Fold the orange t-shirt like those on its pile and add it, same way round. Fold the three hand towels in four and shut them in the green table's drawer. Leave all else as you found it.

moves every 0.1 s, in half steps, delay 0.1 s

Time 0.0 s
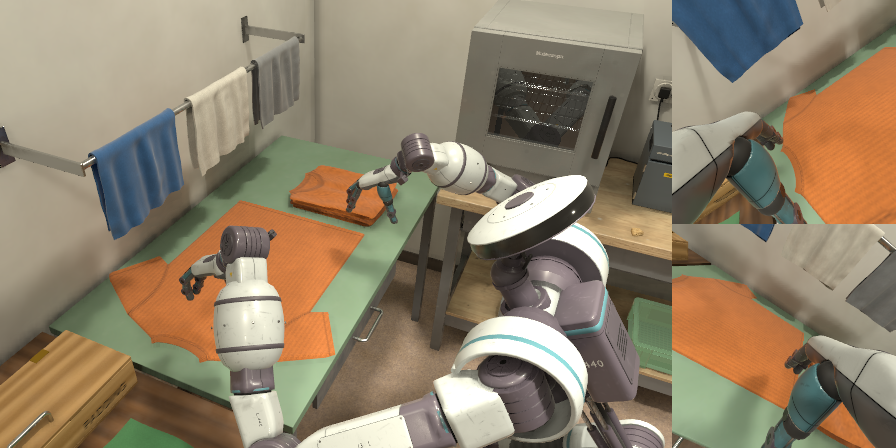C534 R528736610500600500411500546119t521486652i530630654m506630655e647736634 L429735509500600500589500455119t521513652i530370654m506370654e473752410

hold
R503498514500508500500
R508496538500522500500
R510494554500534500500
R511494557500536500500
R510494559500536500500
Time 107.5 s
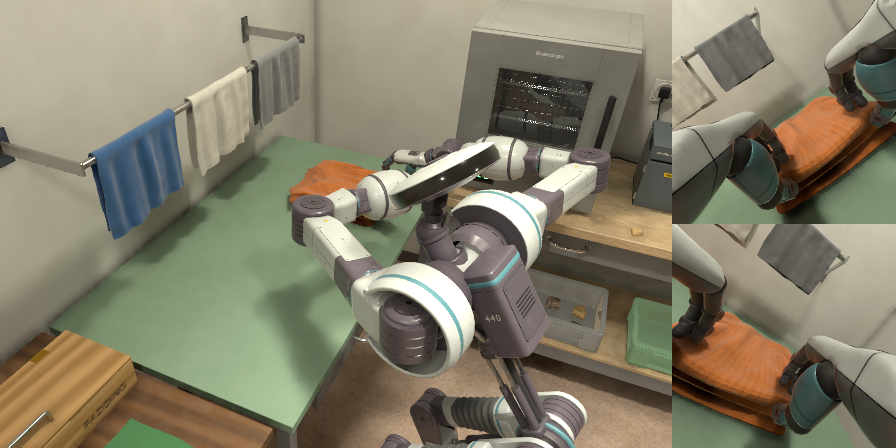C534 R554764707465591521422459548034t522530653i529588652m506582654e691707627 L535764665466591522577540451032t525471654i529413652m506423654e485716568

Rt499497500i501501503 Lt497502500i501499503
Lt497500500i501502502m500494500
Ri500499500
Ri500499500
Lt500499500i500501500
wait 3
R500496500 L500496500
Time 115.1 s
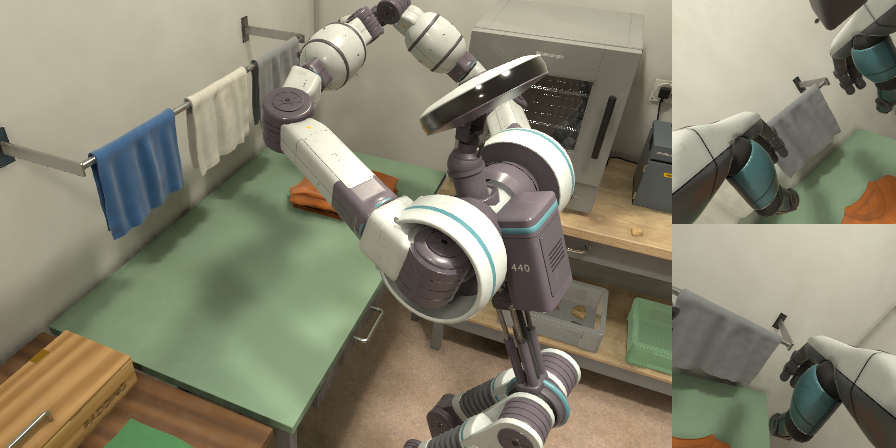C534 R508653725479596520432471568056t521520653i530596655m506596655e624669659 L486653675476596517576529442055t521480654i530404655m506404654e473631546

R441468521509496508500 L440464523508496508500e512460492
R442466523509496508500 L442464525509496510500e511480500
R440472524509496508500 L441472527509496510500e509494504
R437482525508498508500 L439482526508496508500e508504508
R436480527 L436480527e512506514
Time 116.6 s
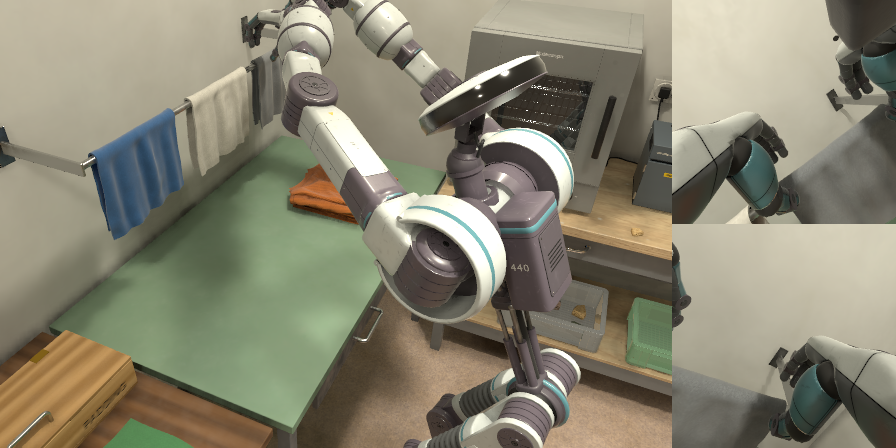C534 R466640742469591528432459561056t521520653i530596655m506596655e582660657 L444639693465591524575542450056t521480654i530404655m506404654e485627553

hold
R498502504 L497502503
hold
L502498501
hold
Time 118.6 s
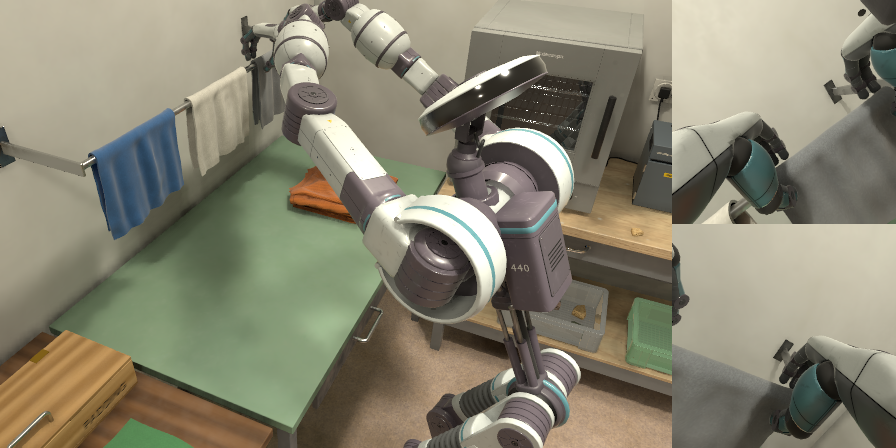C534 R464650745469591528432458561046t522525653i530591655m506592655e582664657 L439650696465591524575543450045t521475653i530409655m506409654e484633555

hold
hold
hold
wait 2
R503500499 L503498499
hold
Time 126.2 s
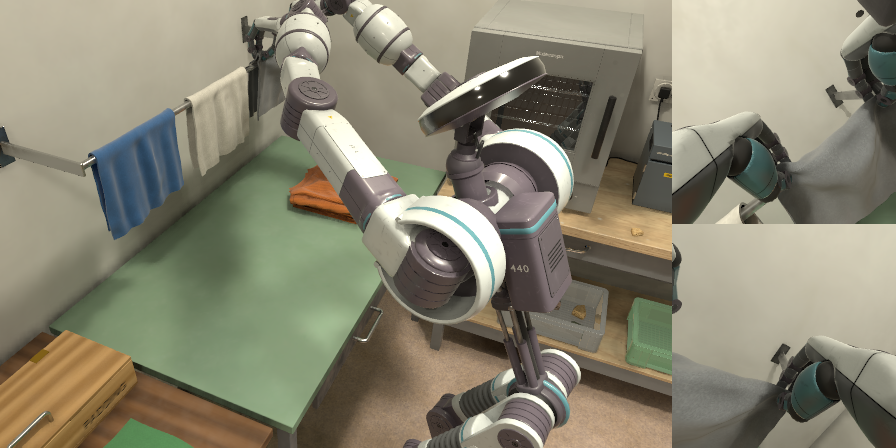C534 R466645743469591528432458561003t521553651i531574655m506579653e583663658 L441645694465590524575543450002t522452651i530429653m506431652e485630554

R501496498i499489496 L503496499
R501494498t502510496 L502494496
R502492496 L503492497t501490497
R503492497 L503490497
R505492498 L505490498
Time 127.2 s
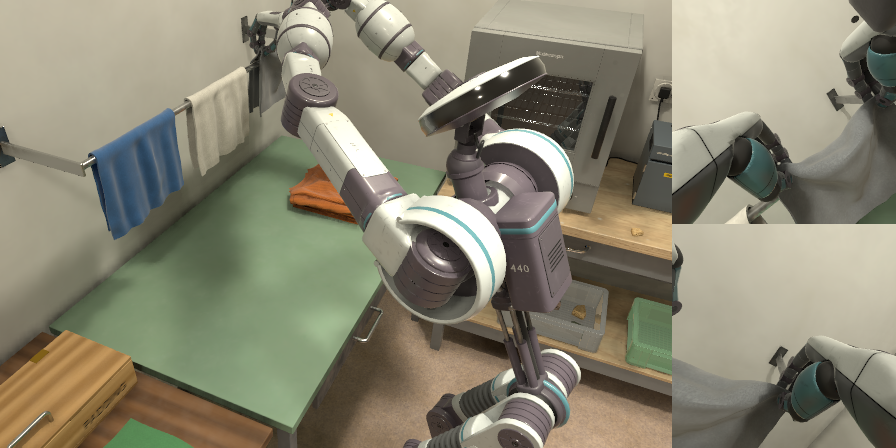C534 R467640742469591528433458561003t520553651i530574654m506578653e583661658 L443640693465590524575543450001t522452652i530430654m506431653e485627553

hold
hold
Lt501488496
hold
hold
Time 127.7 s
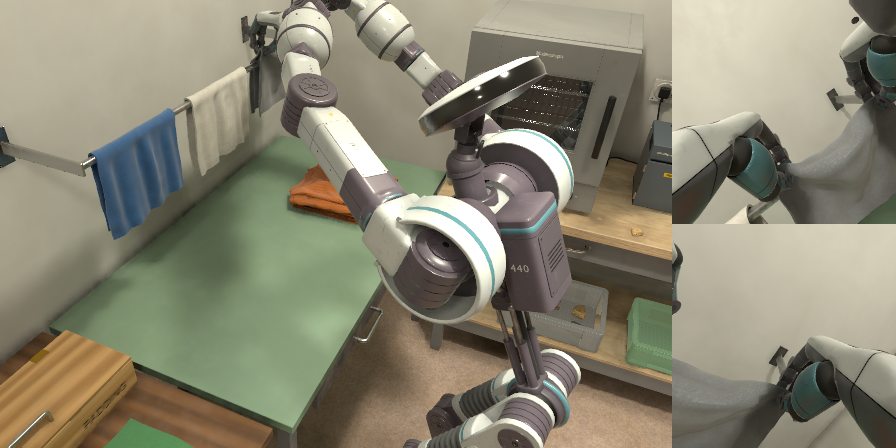C534 R467641742469591528432458561003t520553651i530574654m506578653e583661658 L443640693465590524575543450001t522452652i530430654m505432653e485627553

hold
hold
hold
hold
hold
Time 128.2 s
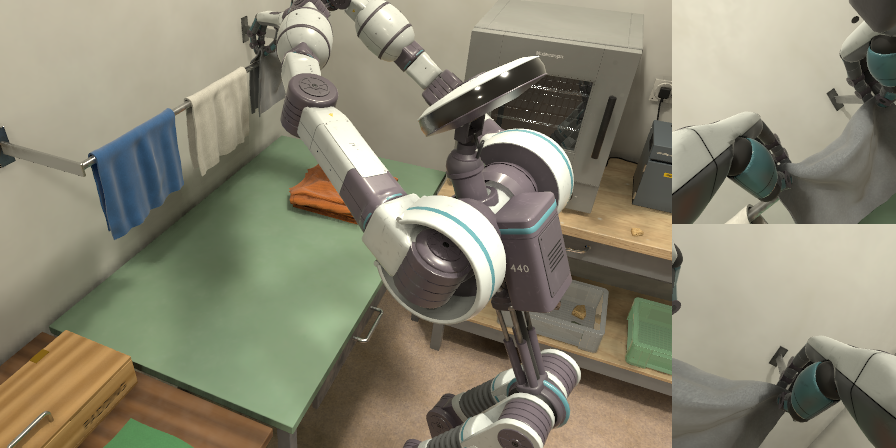C534 R467641742469591528432458561003t520553651i530574654m506578653e583661658 L442640693465590524575543450001t522452652i530430654m505432653e485627553

hold
hold
hold
R505488498501500503500t503513495i499487495m500498499 L503488497t502485495i500511496m501504499
R510476496503500503500t504520492i499483493m500496498 L508476492501500503500t503478492i500516494m501506498
R516466494505500504500t504521491i499482493m500495498 L514466488502500505500t503477491m501506497
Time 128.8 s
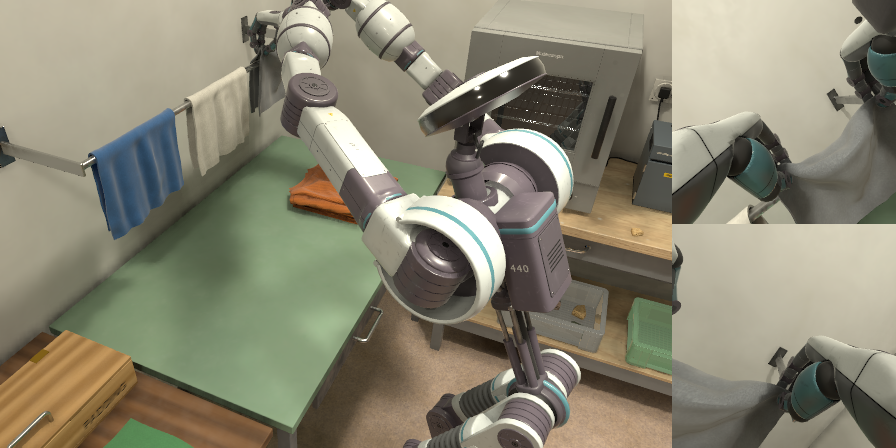C534 R467639742468590529433457561002t520553651i530574654m506577653e584661658 L443639693465590524575543450000t522452652i530430654m506432653e485627553

R517464490505500504500 L516464487504500506500i499517493m500507497
R520462489504498506500 L517460486504500506500t502477491
R522460490 L520460484503500503500e493472482
R524462489503500503500 L522462483503500503500e493470482
R529462484503500503500 L526464480503500503500t503477491i499518493m501507497e491472481
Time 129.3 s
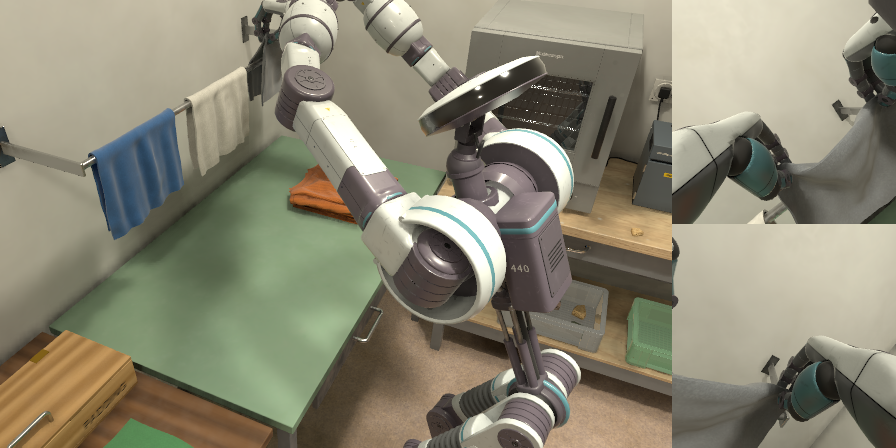C534 R472630740465588531434453559000t521554651i531574654m506575652e588660659 L447630690460588527573548451000t522451652i530430654m505433653e482621549

R532470481503500503500 L531468478501500503500e492476479
R535470478 L534470477
R542476477 L538474473
R547478472 L543478470500500500500t503476490
R552480465 L549482466
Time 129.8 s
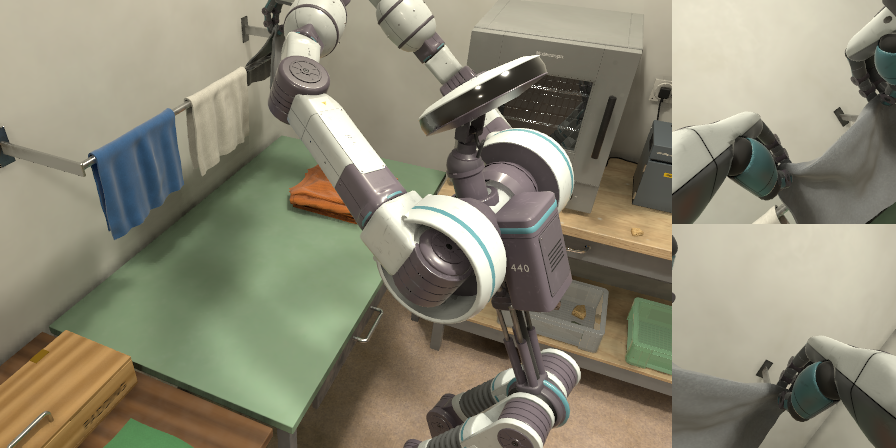C534 R481622734463586534436450558000t521554651i531574654m506575652e597659660 L455621684458587528572550452000t522451652i530430654m506433654e480615544

R555482463498502499500 L551482463498502499500e489474476
R558486460 L553484462e491472475
R558488460 L551486461e491476475
R556492461 L551492463
R553498462498502499500 L547498466498502499500
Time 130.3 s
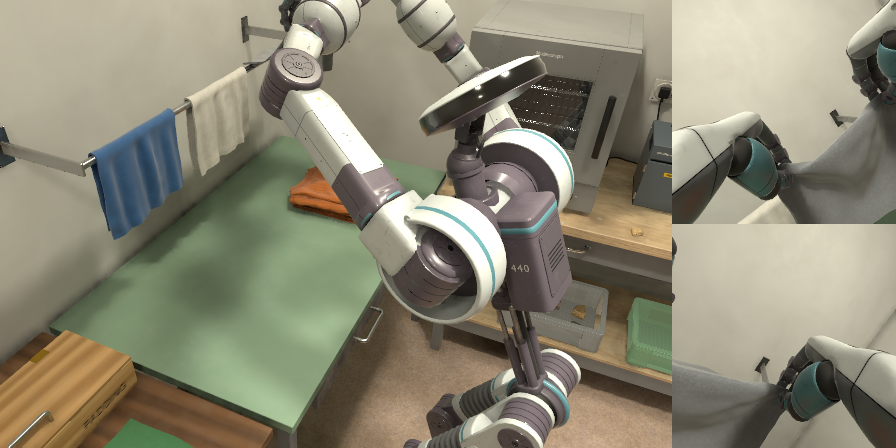C534 R497617723463586534436450558000t521554651i531574654m506575652e611660660 L470617673458586529571551451000t522451652i530430654m506433654e476609537

R548504464 L543504466496502498500
R545506465497500497500 L536508465497502497500
R541510465496498494500 L535510469496502494500e491492485
R538512466494500493500 L530512469494502493500e495488487
R536516467493500495500 L529514473494502493500e499478482
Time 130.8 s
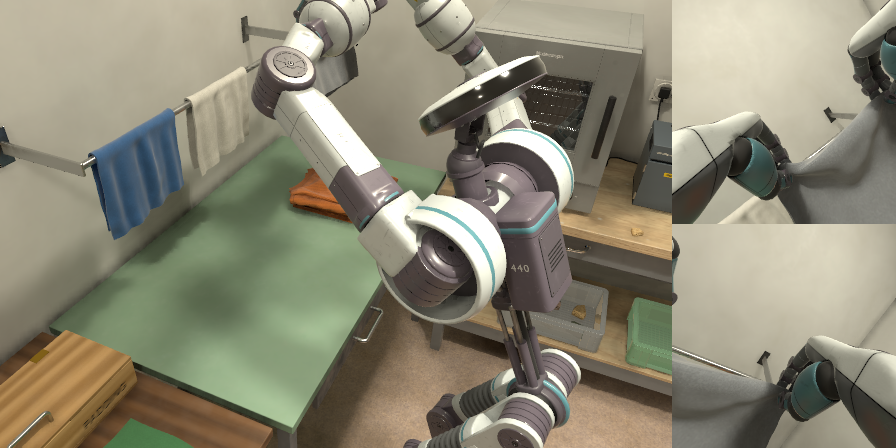C534 R508618715465587534436451559000t521554651i531574654m506575652e625662659 L480618665460587529571549449000t522451652i530430654m506433654e473606532

R534516471493500495500 L526516474494502493500e502472479
R531516472493498495500 L524516475494500493500e501480483
R528518475494498493500 L520516478496500494500
R522516479 L517514481496502494500
R516514483495500496500 L513514484495502496500
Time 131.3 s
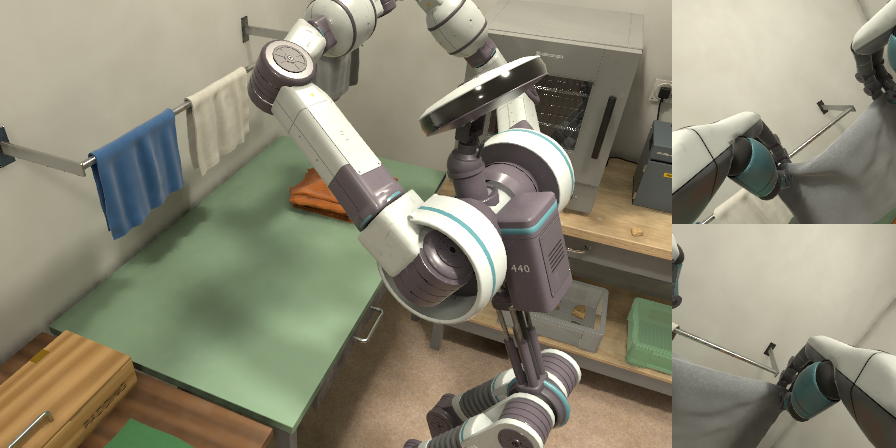C534 R518623706469590529434457561000t521554651i531574654m506575652e634662658 L487622658466590526573543446000t522451652i530430654m506433653e472602528

R508508491 L508510491
R503502497
hold
hold
hold
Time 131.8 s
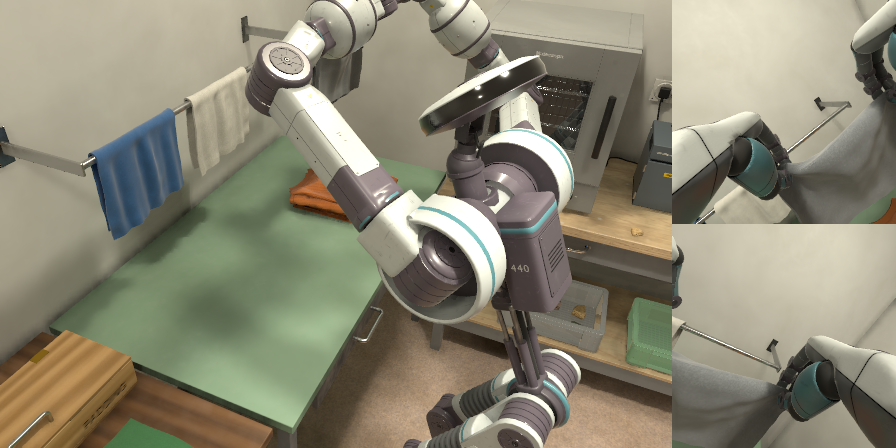C534 R519624704470591528433459562000t521554651i531574654m506575652e636663657 L489624656467591525573541445000t522451652i530430654m506433653e471602527

hold
hold
hold
hold
hold
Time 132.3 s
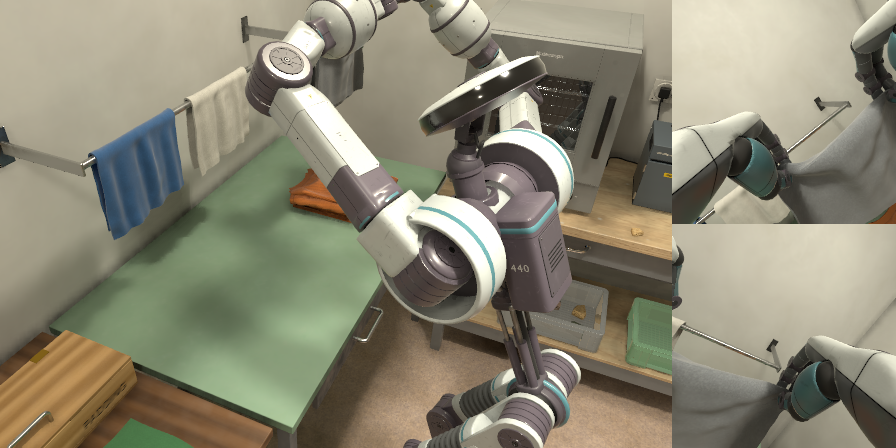C534 R519624704470591528433459562000t521554651i531574654m506575652e636663657 L489624656467591524573541445000t522451652i530430654m506433653e471602527

hold
hold
hold
hold
hold
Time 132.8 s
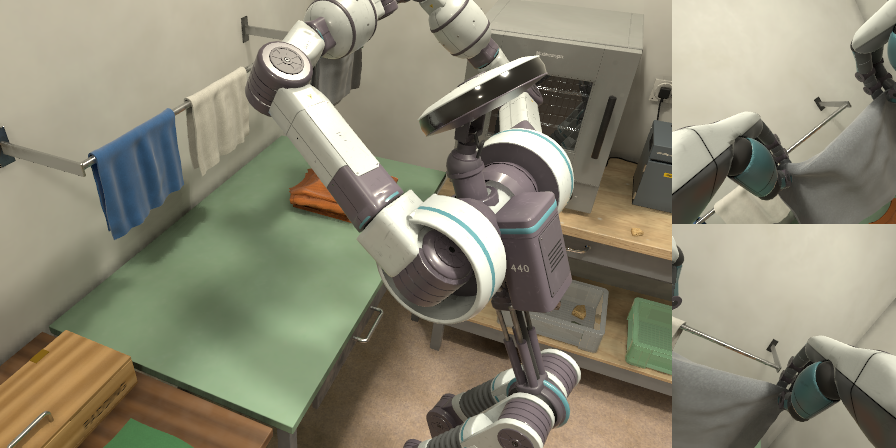C534 R519624704470591528433459562000t521554651i531574654m506575652e636663657 L489624656467591524573541445000t522451652i530430654m506433653e471602527

hold
hold
hold
hold
hold
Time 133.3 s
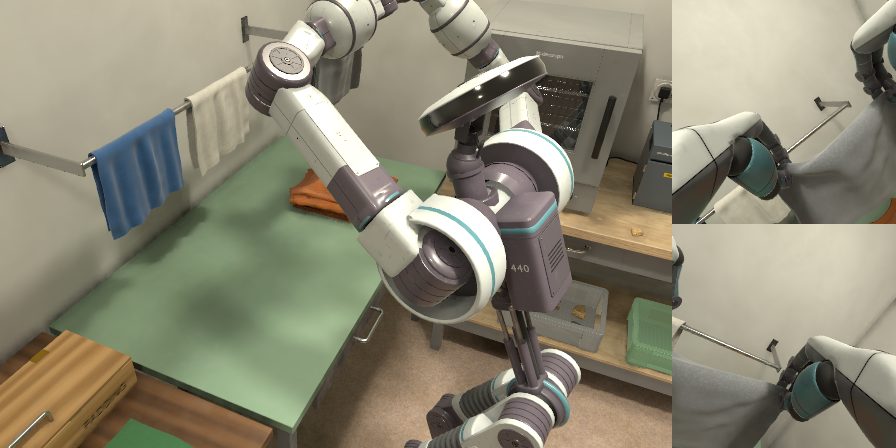C534 R519624704470591528433459562000t521554651i531574654m506575652e636663657 L489624656467591524573541445000t522451652i530430654m506433653e471602527

B496499501
B486495505
B474491509
B462487513
B452483515
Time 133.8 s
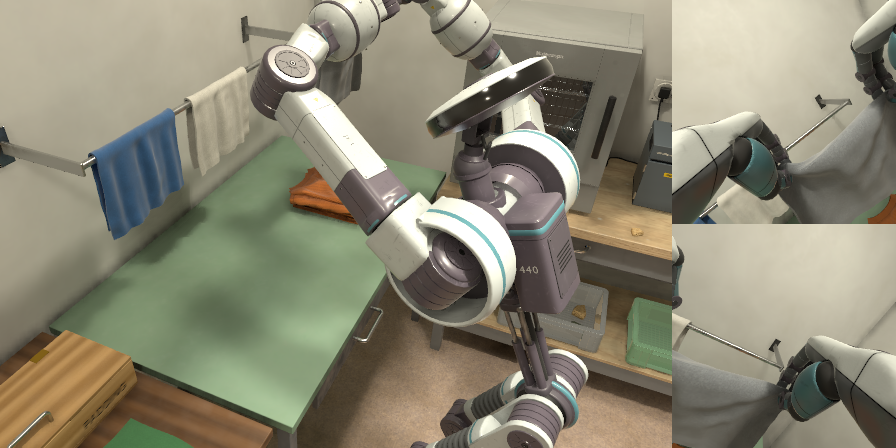C534 R521625701470592527432460561000t521554651i531574654m506575652e639663656 L491625653467592524574540446000t522451652i530430654m506433653e475603524

R514494493 B445480518
B441479519
B439479520
B441479520
B445480519
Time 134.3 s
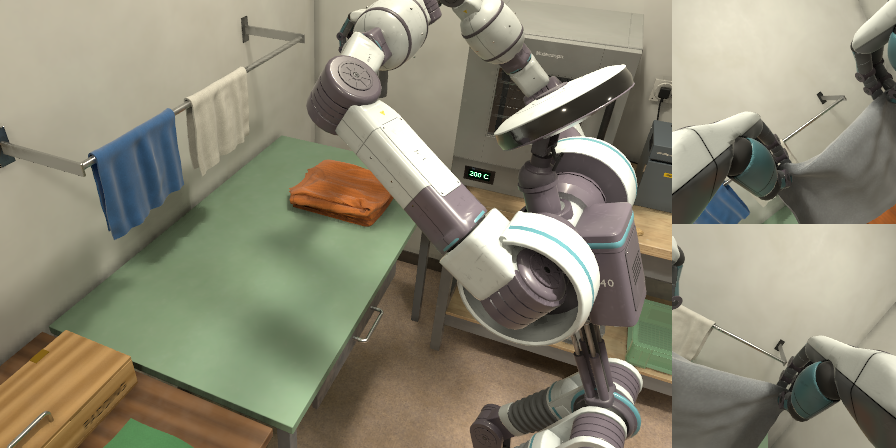C534 R540624686468591525428459556000t521554651i531574654m506575652e658663650 L513624636465591522577541452000t522451652i530430654m506433654e503602508

B452483516
Lm500508496 B461486512
B472490509
B484495505
hold
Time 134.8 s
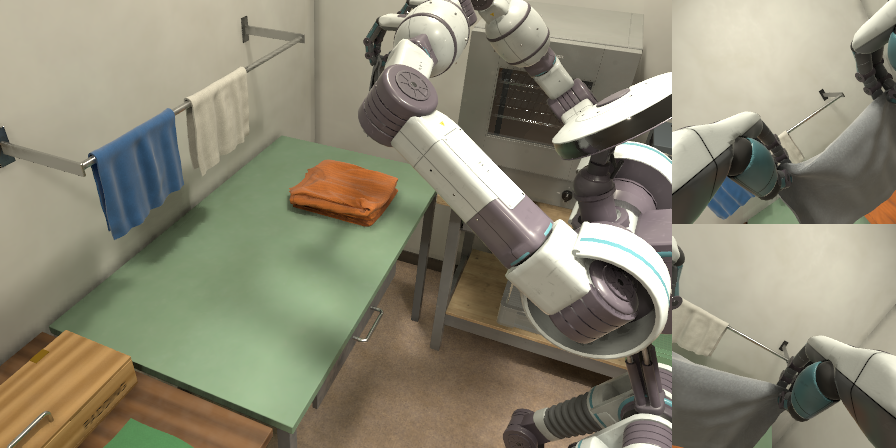C534 R553624676466591523426459552000t521554651i531574654m506575652e673663647 L529624625464591520579541456000t521451652i530430654m505433653e526602496

Li500518493
hold
hold
Lm501507497
hold
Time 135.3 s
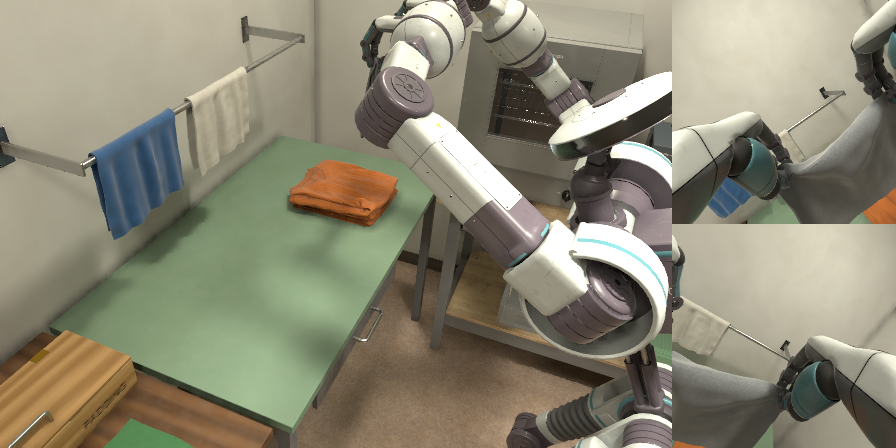C534 R551625677467591523425459552000t521554651i531574654m506575652e674663646 L527625625464591520580541456000t522451652i531431654m505434653e527602495

L503498499t502475490
Li498518493
hold
hold
Li498519492m501508496
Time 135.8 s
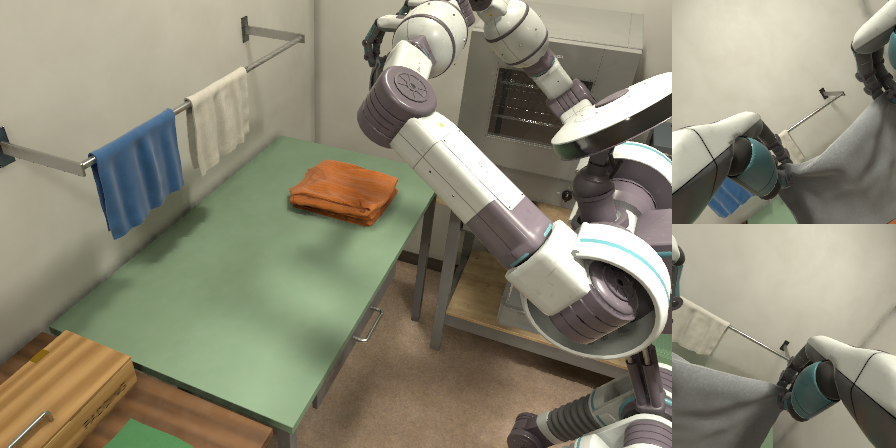C534 R552624677467591523425459552000t521554651i531574654m506575652e674663646 L527624625464591520580541456000t522451652i531431655m506434654e527602495

hold
hold
hold
hold
hold
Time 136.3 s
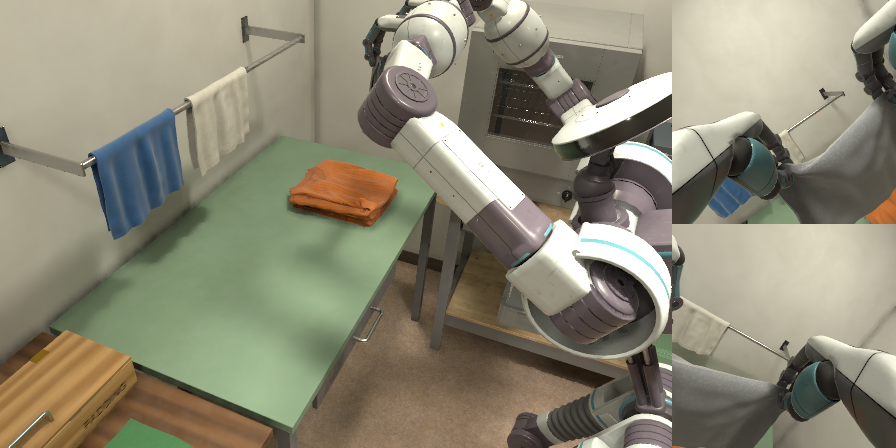C534 R552624676467591523425459553000t521554651i531574654m506575652e674663646 L528624625464591520580541456000t523451652i532431655m506434654e527602495

hold
hold
Rt504521491
hold
hold
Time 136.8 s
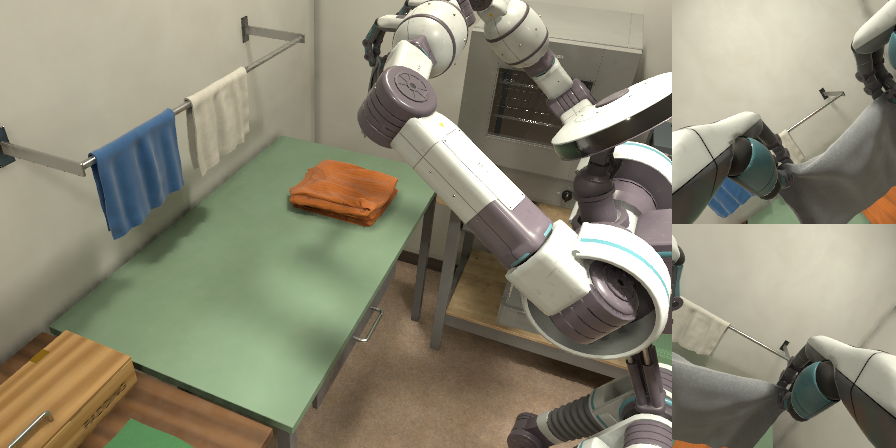C534 R552624676467591523425459553000t521554651i531574654m506575652e674663646 L528624625464591520580541456000t523451652i532431655m506434654e527602495

Ri499481493
hold
hold
hold
hold
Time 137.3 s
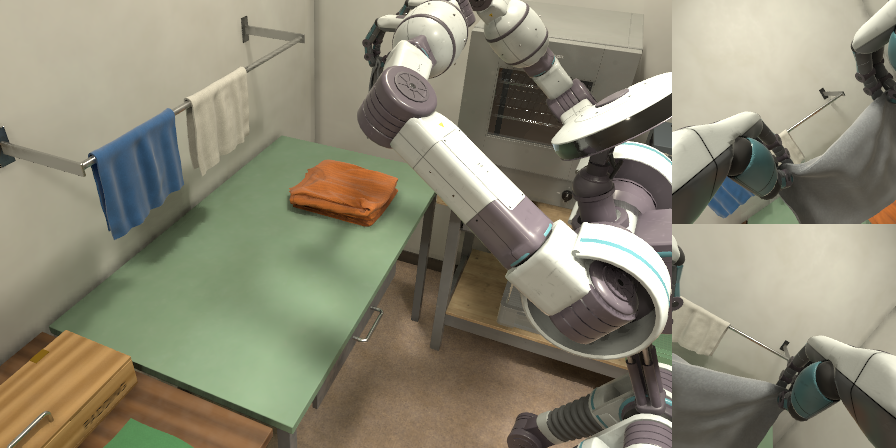C534 R552624677467591523425459553000t521554651i531574655m506575652e674663646 L528624625464591520580541456000t523451652i532431655m506434654e527602495

hold
hold
hold
hold
hold
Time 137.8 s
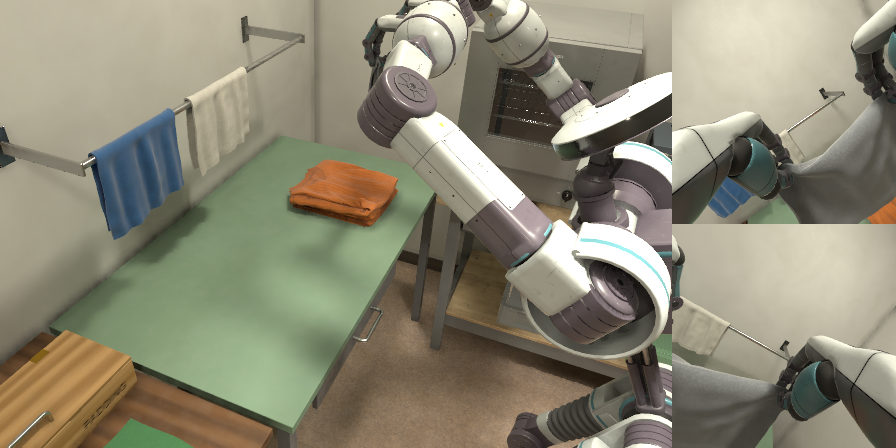C534 R552624677467591523425459553000t521554651i531574655m506575652e674663646 L528624625464591520580541456000t523451652i532431655m506434654e527602495

hold
hold
hold
hold
hold
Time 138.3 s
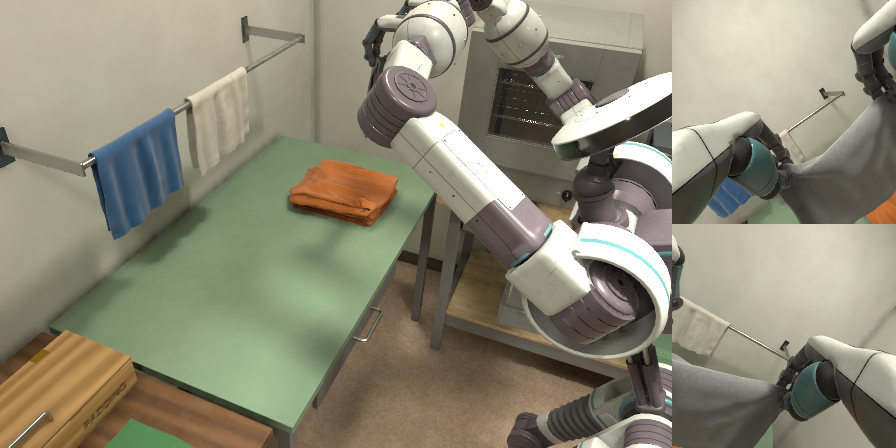C534 R552624677467591523425459553000t521554651i531574655m506575652e674663646 L528624625464591520580541456000t523451652i532431655m506434654e527602495

hold
hold
hold
hold
hold
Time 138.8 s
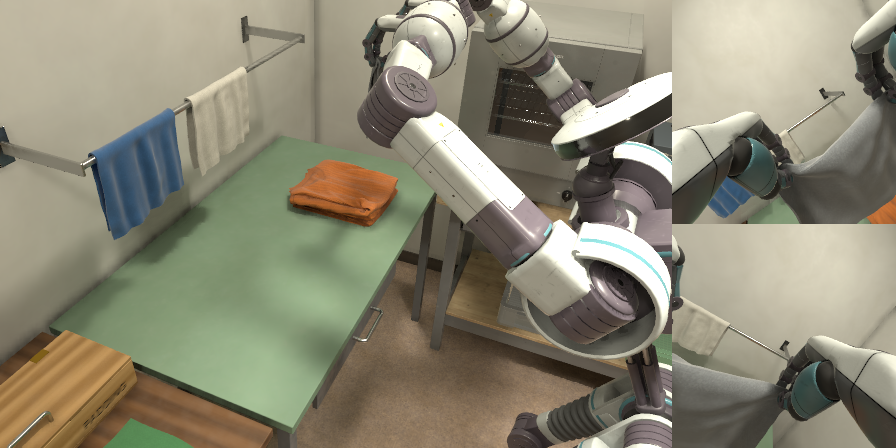C534 R552624677467591523425459553000t521554651i531574655m506575652e674663646 L528624625464591520580541456000t523451652i532431655m506434654e527602495

hold
hold
hold
hold
hold
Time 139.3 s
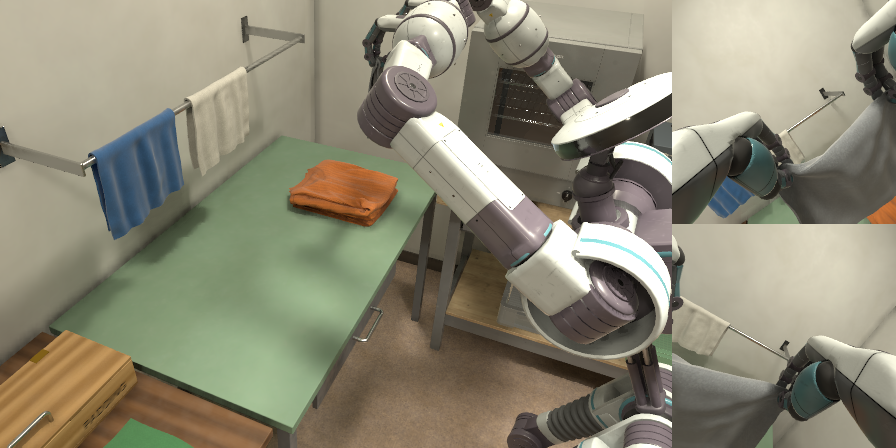C534 R552624677467591523425459553000t521554651i531574655m506575652e674663646 L528624625464591520580541456000t523451652i532431655m506434654e527602495

hold
R501508494500504500500 L490510498498504499500
R501518487499510497500 L483518495499510497500
R499526482499512497500 L475526494500514496500
R496526479499512497500 L469526491499514497500
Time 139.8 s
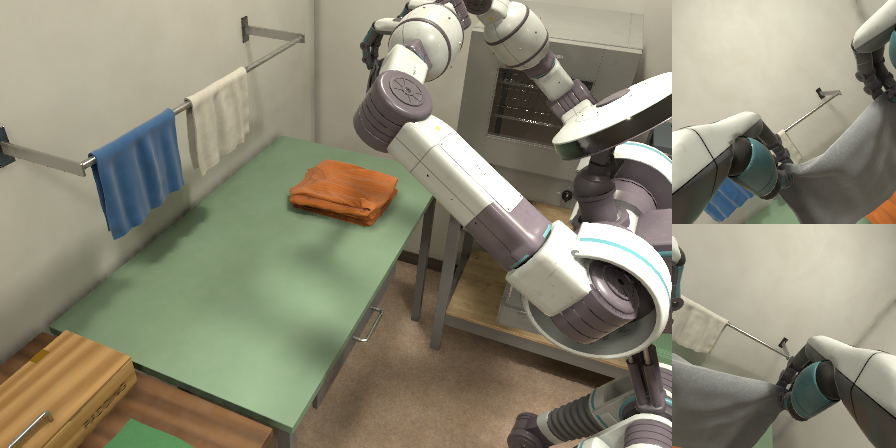C534 R552626675468592524427460555000t521554651i531574655m506575652e674663646 L526626625465592520578540453000t523451652i532431655m506434654e525604493

R499530478497514497500 L466530492497516497500
R501532477497516497500 L468532493497518497500
R500536474497518497500 L467536495498518495500e466528468
R497538471495518496500 L465538496498520495500
R497542466495518496500 L461540494498522495500
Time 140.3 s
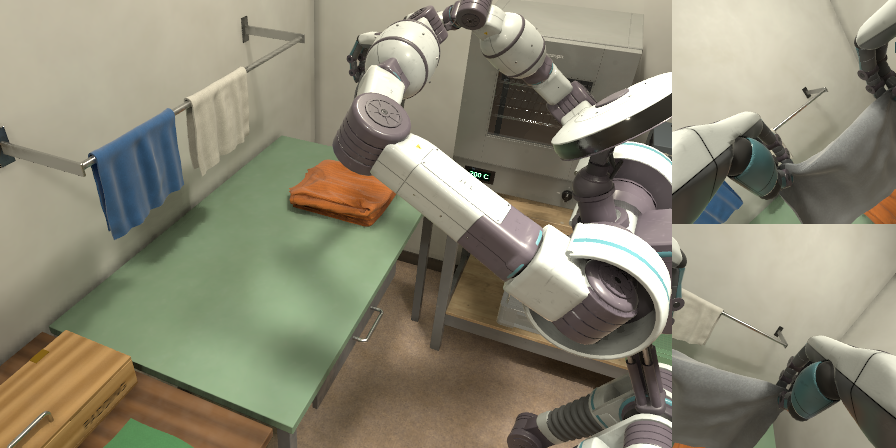C534 R552636669474593526435463567000t521554651i531574655m506575652e675664646 L517635623472593523571536439000t523451652i532431655m506434653e516612486

R498544464495520496500 L459546494498522495500
R496546464496522494500 L458548495497522497500
R495548461496522494500 L458550497497524497500
R495550456495522496500 L459550500497526497500e470546472
R495554456495522496500 L457552499497526497500e473544471
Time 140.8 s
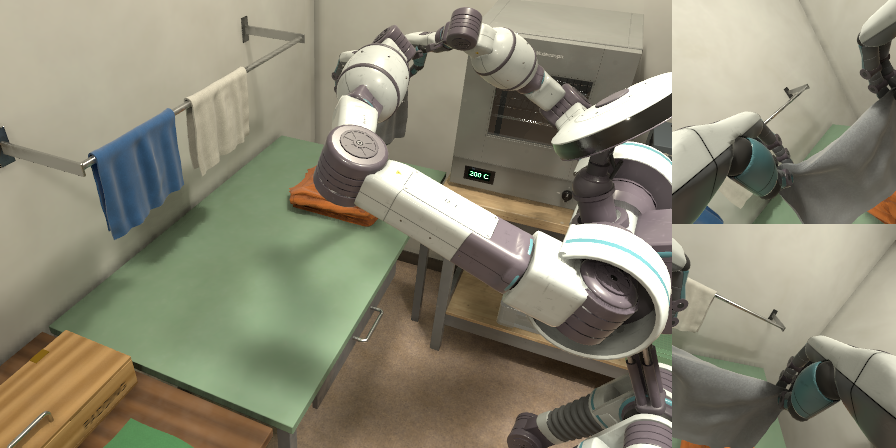C534 R552648659482595527448468579000t520554651i531573655m506575652e670666646 L507648622480595525557532425000t523451652i532431655m506435653e507623478

R494554454495524496500 L459554500497526497500e475546476
R490554452495524496500e462500501 L459556500495526496500
R487556449495524496500e465484500 L461554501495526496500
R489556450495522496500e468476499 L464556502497526497500
R488554451494522498500e470474500 L466554503497526497500
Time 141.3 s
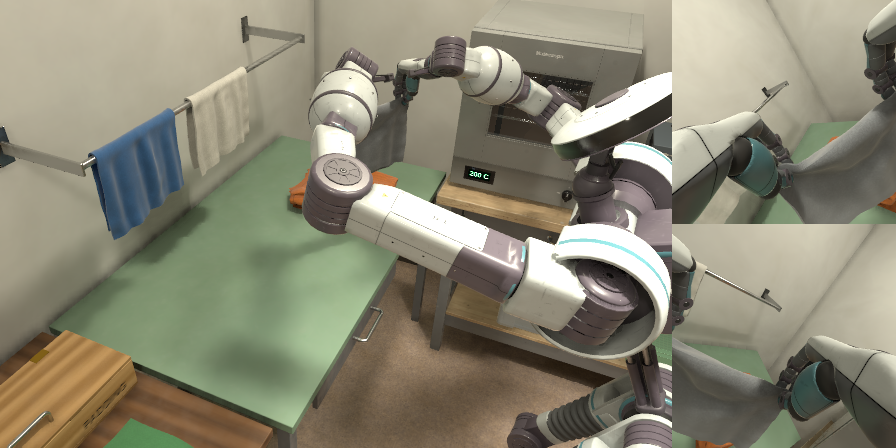C534 R550661647489596526464472589000t520554651i531573654m506575652e662667647 L498661622488596524540527413000t524451652i532431655m506435653e501635473

R487552453494520498500e468466499 L470552505497524497500
R485550454494520498500e472444499 L472552505496524498500
R486548455496520498500e472424495 L474552504498524499500
R486548455496520498500e469418491 L476548505498522499500
R484552452494518498500e460422487 L477552503496522498500
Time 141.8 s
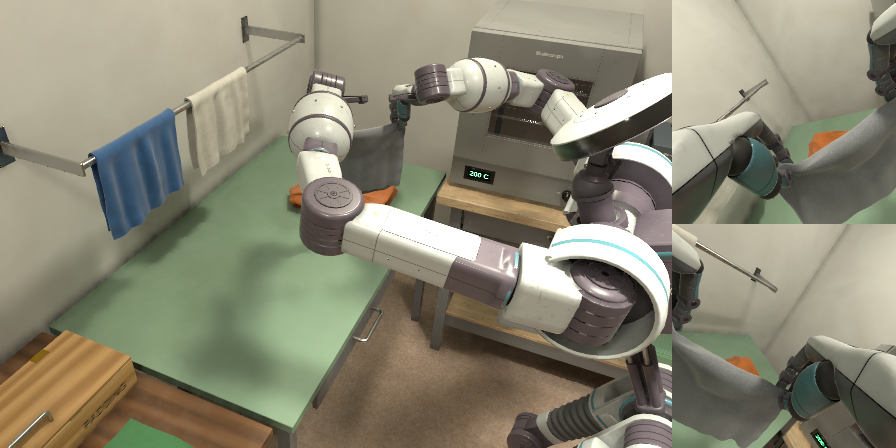C534 R547675635495597524482475595000t519554651i531573654m506575652e654655646 L490675623495597523520524405000t524451652i532431655m506436653e498648473

R482552451494520499500e450432485 L478552506496524498500
R483554454496520500500e444444483 L478556506498524499500e502528510
R481554457496518498500e441456481 L480556507498522499500e504552521
R481548457496518498500e439466480 L481550505498522499500e507558525
R479546456496516498500e437472480 L485548505498520499500
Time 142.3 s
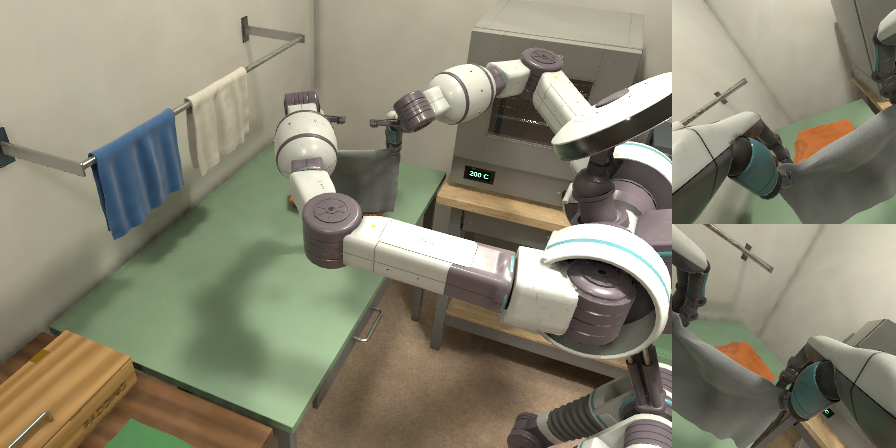C534 R542690622499598522499478598000t519554651i531573654m506575652e641639642 L484689624500598521500521402000t524451652i532431655m506436653e499659477

R480546459496514498500e440468477 L486542503497518501500
R481542462496514500500e445470477 L490542502497518501500i497519492
R483538464496514500500e447472475 L490540502497518501500
R483536469497512501500e447468471 L490536504497516501500
R484536471498512499500e453470473 L492536503497514501500
